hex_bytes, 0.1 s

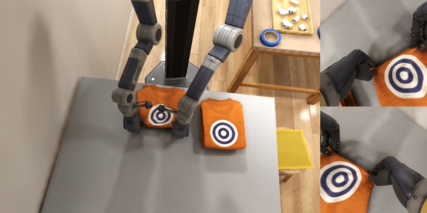R -103 1084 363, 25 91 32, -6 35 -94, 0, tips 19 40 125, 22 55 127, 4 54 123, -12 46 122, -28 49 109. L 54 1085 342, -8 92 39, 13 -38 92, 0, tips 12 -40 123, 22 -55 127, 1 -55 126, -12 -47 122, -28 -49 109. Base. Camera 1890, -1 92 39, 100 1 0

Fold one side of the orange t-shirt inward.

800800800800800800FFF800800800800800800800800800800800800800800800800800800800800800FFF800800800800800800800800800800800800800800800923770802
